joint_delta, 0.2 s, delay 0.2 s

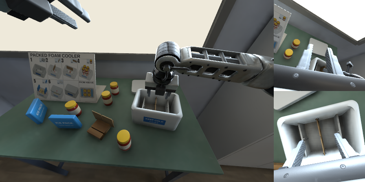R joints 93 27 -85 111 -105 96 90, 443 -65 157, 34 -5 -94, -13 -99 0, 68. L joints 107 51 -48 131 -103 103 86, 393 170 432, 86 -15 -49, 3 -94 34, 30. Torso joints 376. Base. Camera 125 7 439, 77 6 -64, 8 -100 0

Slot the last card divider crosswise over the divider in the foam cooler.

R501500500500500500499500 L574512309545533510700500 T499 B500500500
